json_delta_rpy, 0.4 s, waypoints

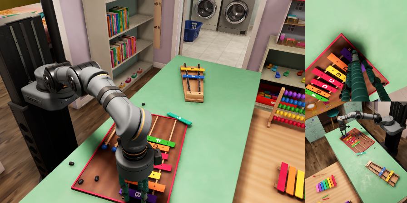R 666 -263 32, 0 0 -100, 19 -98 0, 47. Base. Camera 873 -588 665, -36 73 -58, 89 45 2

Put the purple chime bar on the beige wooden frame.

{"arm": {"rotation": {"roll": -0.3, "pitch": 0.0, "yaw": -0.1}, "grip": 0.24}, "base": {"forward": 0.0, "left": 0.6, "turn_left": 0.0}}
